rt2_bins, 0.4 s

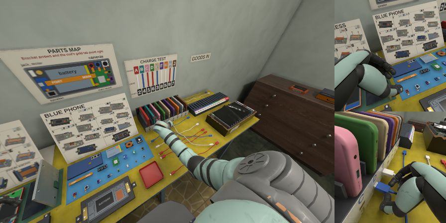R 573 -370 820, 57 -6 -82, -9 -100 1, 9, tips 13 24 90, 15 53 93, 5 38 53. L 378 283 1016, 2 -57 -82, -100 -3 0, 23, tips 13 -21 105, 18 -57 106, 4 -57 105. Base. Head -33 38. Camera 95 -45 1457, 62 -43 -65, -54 -84 3

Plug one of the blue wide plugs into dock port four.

0 126 129 129 127 128 131 223 129 128 128 128 130 127 128 128 133 128 128 128 128 128 128 181 128 128 128 128 128 128 128 128 128 128 128 128 128 128
